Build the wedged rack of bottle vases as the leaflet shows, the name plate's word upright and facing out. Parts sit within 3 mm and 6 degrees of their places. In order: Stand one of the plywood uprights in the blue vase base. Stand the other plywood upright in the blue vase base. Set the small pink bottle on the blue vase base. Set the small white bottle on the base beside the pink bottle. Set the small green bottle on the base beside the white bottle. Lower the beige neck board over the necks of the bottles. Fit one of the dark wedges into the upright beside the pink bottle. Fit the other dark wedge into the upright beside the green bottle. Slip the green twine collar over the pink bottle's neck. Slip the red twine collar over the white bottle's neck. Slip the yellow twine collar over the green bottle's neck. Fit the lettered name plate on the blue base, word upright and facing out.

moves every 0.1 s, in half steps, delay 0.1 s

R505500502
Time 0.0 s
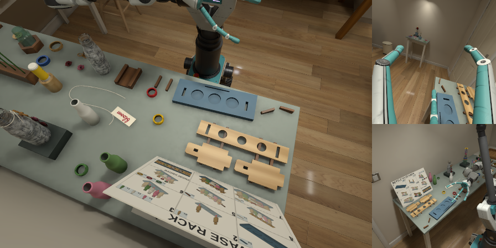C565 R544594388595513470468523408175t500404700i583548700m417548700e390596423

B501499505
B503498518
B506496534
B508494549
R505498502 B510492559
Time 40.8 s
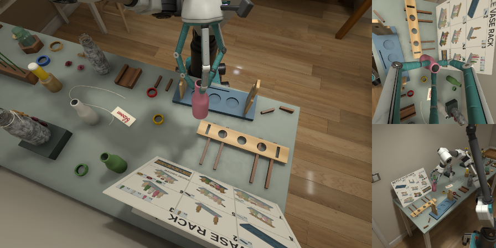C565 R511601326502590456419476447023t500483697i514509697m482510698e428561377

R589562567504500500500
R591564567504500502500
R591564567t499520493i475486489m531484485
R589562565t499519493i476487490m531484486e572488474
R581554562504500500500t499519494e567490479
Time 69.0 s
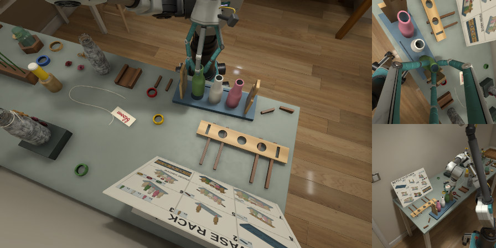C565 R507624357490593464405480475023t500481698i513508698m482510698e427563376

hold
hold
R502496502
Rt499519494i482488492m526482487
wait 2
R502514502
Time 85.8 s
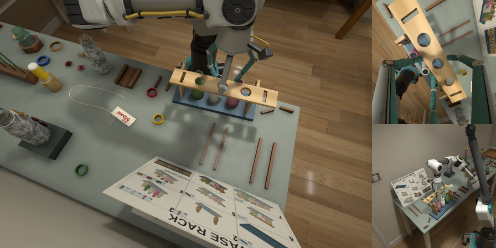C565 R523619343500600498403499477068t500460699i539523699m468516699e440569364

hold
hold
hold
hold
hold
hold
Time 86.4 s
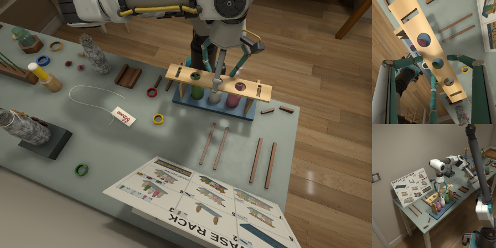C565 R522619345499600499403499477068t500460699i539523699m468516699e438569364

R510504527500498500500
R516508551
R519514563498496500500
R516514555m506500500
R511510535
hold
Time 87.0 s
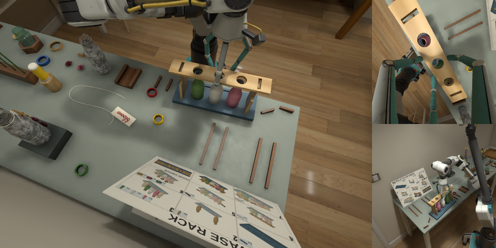C565 R524622355499600498403499475068t500460699i539523699m468517699e439569364

R503500508
hold
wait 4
R502498502
R502500502500502502500
Re496498502
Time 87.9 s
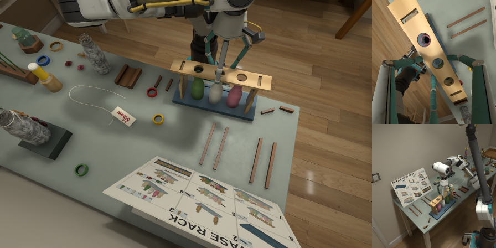C565 R525622356499600498403499476068t500460699i539523699m468517699e439569364

R502502502m505499499
R502504502
R502506502
R502506502
R502504502
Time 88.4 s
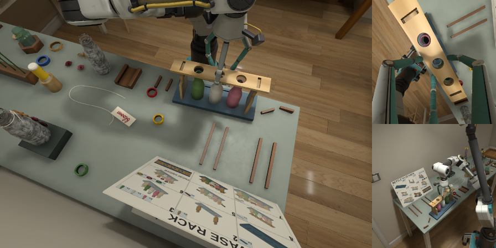C565 R525624356499600499403498476068t500460699i539523699m468516699e439569364

hold
hold
Rm505500499
hold
hold
Ri492495499
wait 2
R502512504498498500500
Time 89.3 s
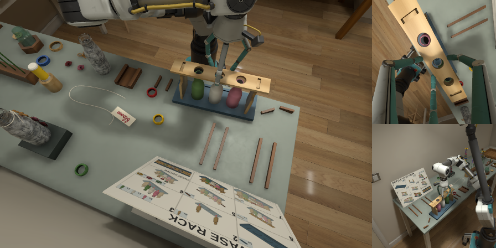C565 R525624356499600499403498476068t500460699i540522699m468516699e439569364

R500526504500498498500
R500542504500498498500
R500548502m505501500
R502546502
R502536502
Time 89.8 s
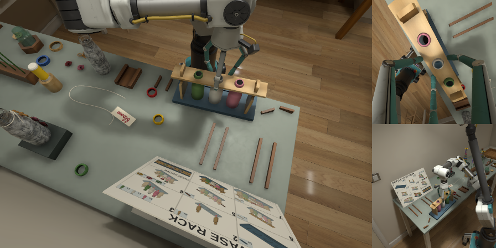C565 R525633356500600498403499475068t500461699i540522699m468516699e437573363

R502520504m506501499
hold
Ri491496499
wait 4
Rt500501500i496498500m503500500
Rt500499500i500500501m500500501
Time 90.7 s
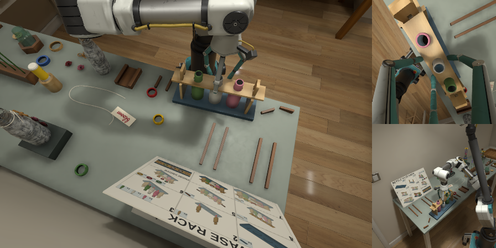C565 R525635356500600498403499475068t500461699i540523699m468516699e437574362

Ri501500500m499501500
Rt500498500i501500500m499501500
Rt500497500i501501499m498502499
Rt500497500i502501500m497502500
Rt500491500i507504500m490507500
Rt500488500i509505500m487508500
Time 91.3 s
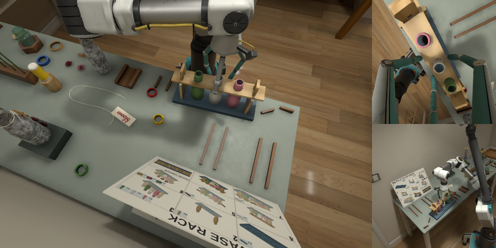C565 R525635356500600498403499475080t500455699i544525700m463520699e437574362

Rt500491501i505503500m490507500
Ri501501500
Ri498499500
hold
Ri498499500
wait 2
R502472502
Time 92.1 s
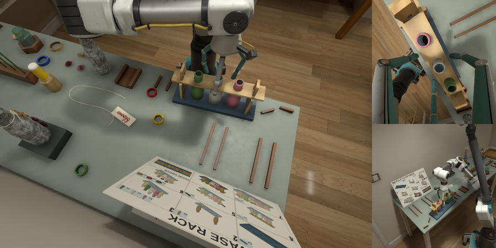C565 R525635356500600498403499475096t500446700i547527699m453527699e437574362

R502444502e503478512
R502428502e507470515
R502434504
R502456502
hold
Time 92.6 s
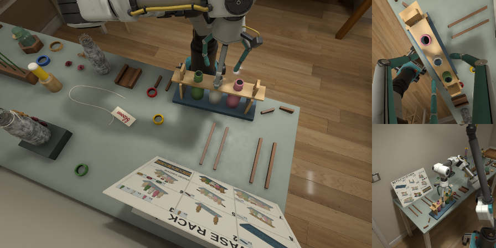C565 R525624356500600498403499475096t500446700i547527699m453527699e438569364

hold
hold
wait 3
R500498504
R496498504 B501502500
R492498505 B502504500
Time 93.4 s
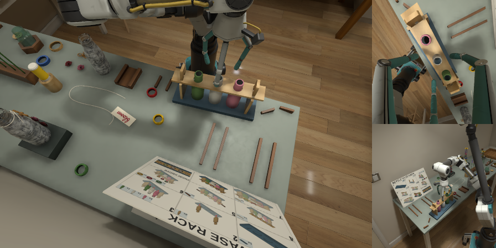C565 R524623356500600498403499475096t500446700i547527699m453527699e438569365

R488498505 B503507500
R485498507 B503509500
R481498510 B503510500
R475498512 B504511500
R471498512 B505512500
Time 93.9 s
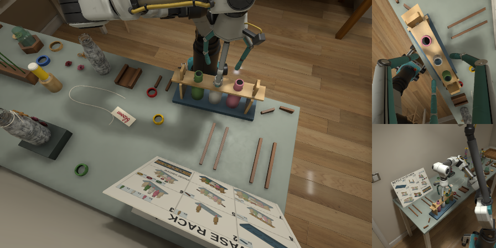C565 R525623356500600498403499475096t500446700i547527699m453527699e440570364

R467498513 B505514500
R467498513 B505514500
R467498513 B505514500
R465498513e459512519 B505514500
R465498513e460510521 B505514500
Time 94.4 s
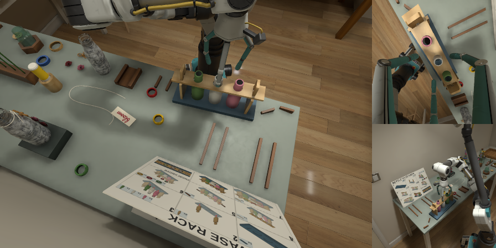C565 R525623355500600498403499475096t500446700i547527699m453527699e440572365

R467496513 B505513500
R469498512 B505512500
R473498510 B504511500
R477498510 B504510500
R481498510 B503508500
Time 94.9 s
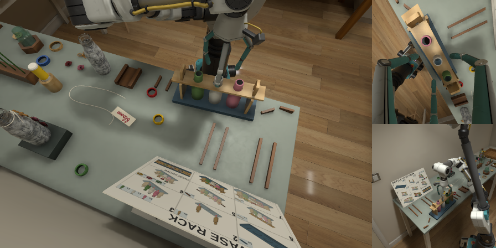C565 R525623356500600498403499475096t500446700i547527699m453527699e441573367

R486498505 B502505500
R490498505 B501503500
hold
hold
hold
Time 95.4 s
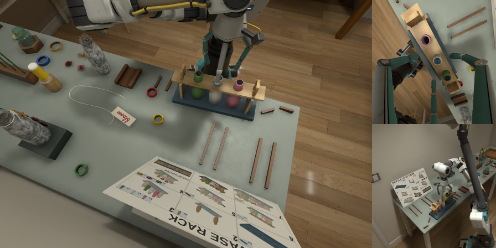C565 R525623356500600498403499475096t500446700i547527699m453527699e440574368

R526490498491506493500t500502500i498499500m503499500
R550480494483510485500t500508500i493496500m508496500
R575472490474516478500t500512500i490494500m511494500
R587470487472518476500t500512500i490494500m511494500
R595472485474520474500t500512500i490494500m510494500e528470500
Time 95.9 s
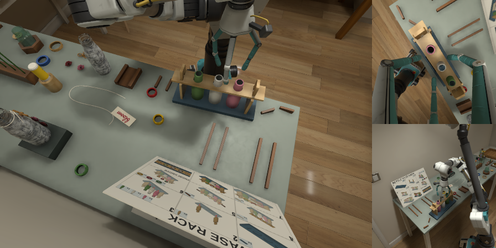C565 R536619353510598485402507483072t500458700i538522700m464521699e443571367

R599478484476522474500t500512500i490494500m510494500
R603482484480522475500t500513500i490494500m510494500
R605488482484522477500t500513500i489494500m510494500
R605494480491522483500t500506500i489494500m510494500
R605502478495522486500t500506500i495497500m504498500e575474478
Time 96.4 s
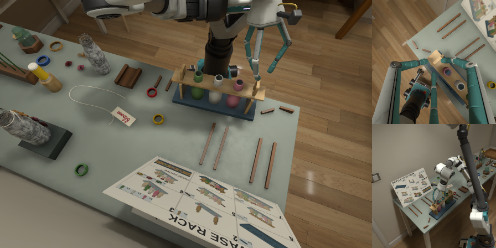C565 R558616347522593470403522497034t500478700i521512700m480511699e456563365

R603514480501522492500i496497500m504498500e584480473
R601528478506524496500t500505499i495497499m504498499e592486471
R593546479514524501500t500510497i487493496m513493496e598500464
R585562479518526505500t500502500i498499500m501499500
R575574482523526510500t500497501i503502502m497502502
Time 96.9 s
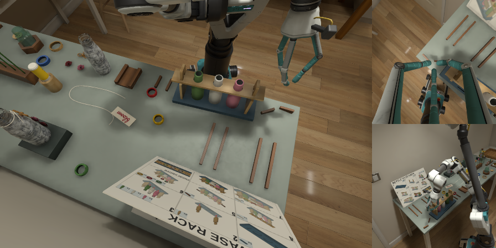C565 R579623343518594472404523517011t500487698i510506697m490506697e478560358

R567582483525524516500i506503502
R561584483528524520500
R557582484528522522500t500499500
R555578486530522524500
R551574486530520526500
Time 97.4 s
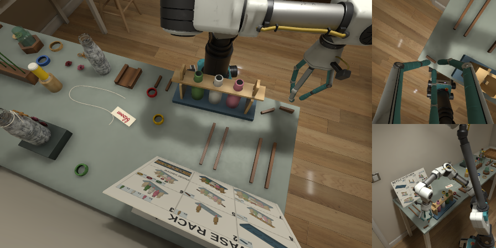C565 R591642340500600492407503537024t500482699i516509699m485509700e502568351

R545564488526518524500
R537552491520514521500
R524532496513508513500
hold
hold
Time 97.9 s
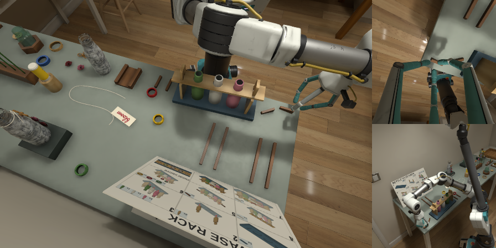C565 R597652339486599507412484544024t500482699i516509699m485509700e519578349

hold
R502498502
hold
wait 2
R500518500498502500500
R498536500e502512494
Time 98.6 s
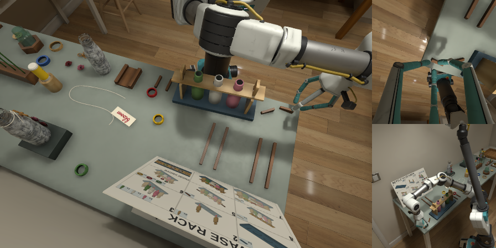C565 R597653338486599507412484545024t500482699i516509699m485509700e519578348

R498548500
R500544502
R500530502
hold
hold
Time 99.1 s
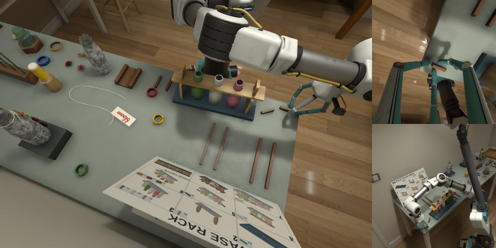C565 R597661338486599507412484545024t500482699i516509699m485509700e519581347

Rt500503500i498499500m502499500
Rt500503499i496498499m505497498
Rt500507498i491495497m509494497
Rt500506498i491495497m509495497
Rt500499501i500500501m499500501
Rt500501500i496499499m503499499
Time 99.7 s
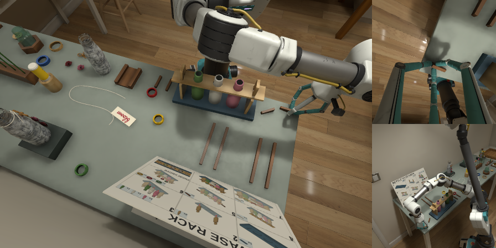C565 R597661338486599507412485545010t500488698i510505698m491505698e519581347

Rt500503499i495498498m505498498
Rt500505499i493497498m507497498
Rt500504499
hold
hold
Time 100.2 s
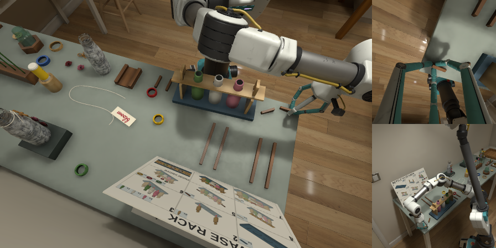C565 R597661338486599507412485545009t500489698i510505698m491505698e519581347

hold
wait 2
R500472502
R494444502496500496500
R484424505487502487500
R470418506480506479500
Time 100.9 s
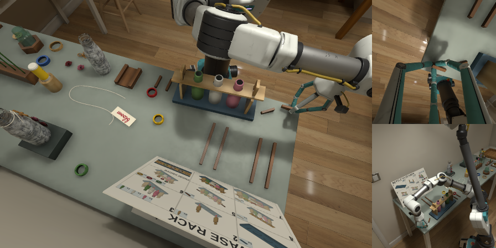C565 R596654338489599504412488546009t500489698i510505698m491505698e516577348

R458412505476508474500i493497498
R450406502478508476500
R448398502487510483500
R446400498498510494500e438458525
R437420495511512507500e463474517
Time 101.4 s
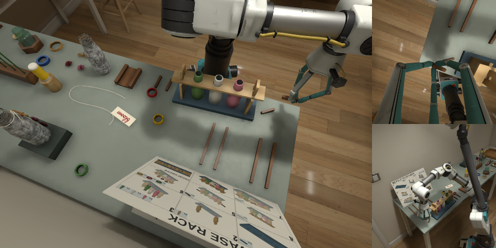C565 R586634337504600491415508552009t500489698i509505698m491505698e495565353

R429446491521512518500
R427476490526512524500
R431494489526510524500
R442510499517506519500
R456520505i493498497
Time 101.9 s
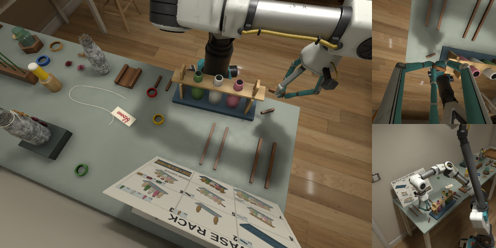C565 R570628336490599508420487558009t500489698i509505698m491505698e492565353

R473518508
Rm507498498
hold
R502500502
Rt500502500
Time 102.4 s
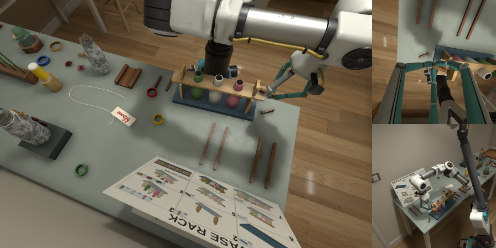C565 R566631337488599509420485558009t500489698i509505698m491505698e489566352

hold
hold
hold
R496500504502500498500t500503499
R490502505504498498500
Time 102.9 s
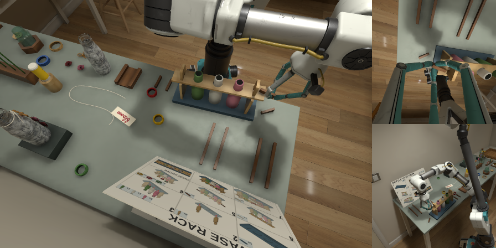C565 R566631337488599509420485558009t500489699i509505698m491505698e489566352

R488502503504498498500
R490500501
R494498498502498500500
R496498498500494500500i494498498
R498498502500486500500
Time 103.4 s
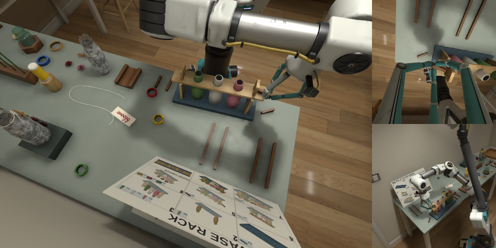C565 R564631337489599511419485556009t500489699i509505698m491505698e486567352

R503498508500476500500
R503498516500470500500m508498497
R503498518500466500500
R502498520500466500500t500502499
R497498518500468502500
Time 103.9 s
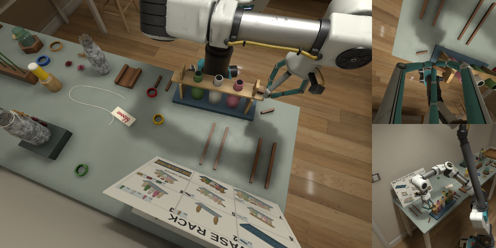C565 R564631339487599508409485538009t500489698i509506698m491505698e486568351

R493500519500474502500
R487500517500480500500
R483500513e480502502
R483500509e478500504
R487498507
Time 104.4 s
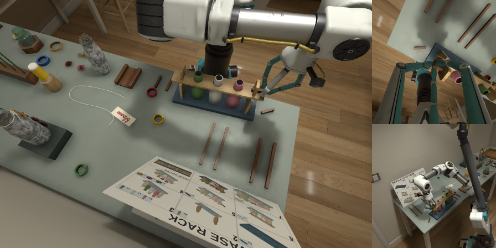C565 R561632342486599506404485525009t500489698i509505698m491505698e483568352

R490500505
R494498504
hold
R502498502
R506498502i493498498
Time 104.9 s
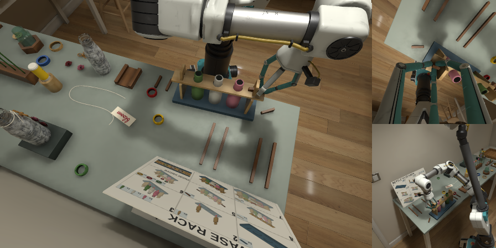C565 R559632342486599506404485525009t500489698i509505698m491505698e482568352

R506498502
hold
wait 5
Rt500501500i496499499m504499499
Rt500499500i500500501m500500501
Ri501500500m499501500
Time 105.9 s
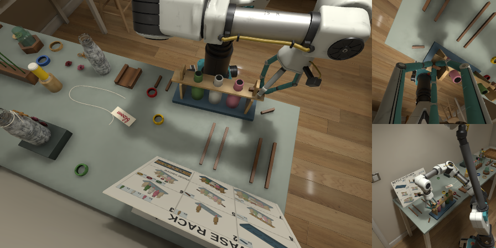C565 R560632342486599506404485525009t500488698i510506698m491505698e482568352

Rt500498500i501501500m499501500
Rt500498500i502501499m498501499
hold
Rt500499500i502501500m498501500
Rt500498501i502501501m497502501
Rt500498501i502502501
Rt500498501
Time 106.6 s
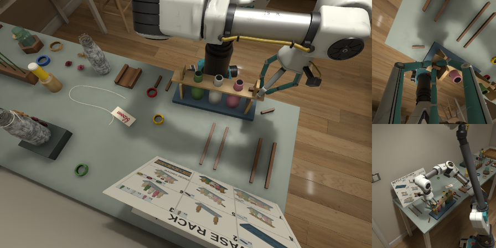C565 R560632342486599506404485525020t500484699i514508699m486508699e482568352

hold
Rt500499500m499501500
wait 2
R510470499t500498500i502501500m498501500
R520446498t500499500m499500500
R536438497496512502500
R544452499492526505500
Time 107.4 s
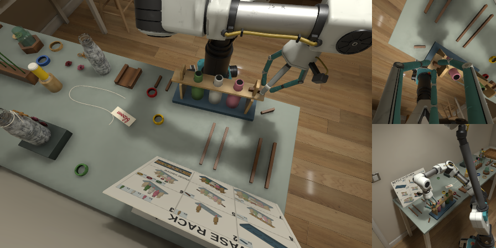C565 R563625341486599506405485526024t500482699i516509699m484509699e486565353

R550472498490536505500
R548488500490542505500
R546496500490544503500
R544500501488544503500
R540504501488544503500e541488509
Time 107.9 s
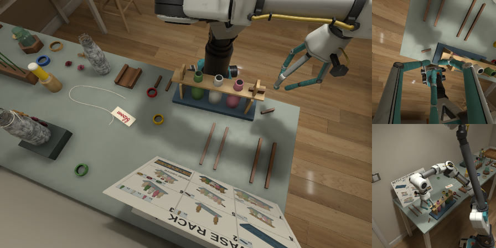C565 R572622341484599504418485555024t500482699i516509699m484509699e497561355

R536508501488544503500e535486511
R528518502488544503500
R520526502488544503500
R512534501488544501500
R506538502488544501500
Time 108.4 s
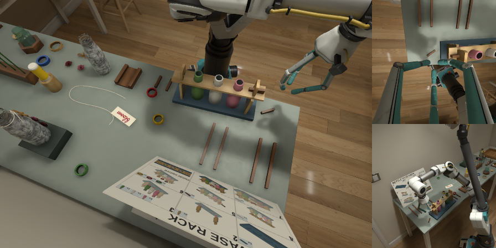C565 R578627340483598501441489580024t500482699i516509699m484509699e503558358

R504540504488544501500
R504542504488544501500
R504542504488542501500
R504542504488542501500
R504542504488544501500
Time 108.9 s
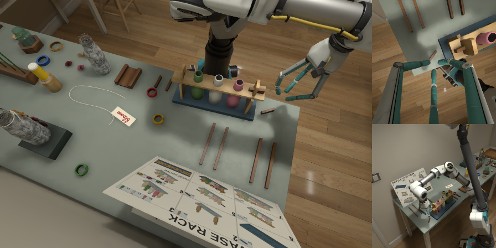C565 R579636340482598498470496595024t500482699i516509699m484509699e504558358

R504542502488544501500e512498503
R504542502488544501500
R504542502488544501500
R504544504488544501500
R504542502488542501500
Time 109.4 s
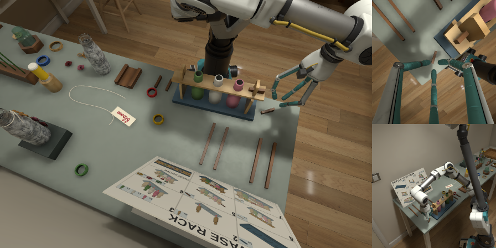C565 R579646340480598496504505600024t500482699i516509699m484509699e507557359

R504538504488540501500
R504532504490534501500
R504522502494522500500
R502510502496512500500
hold
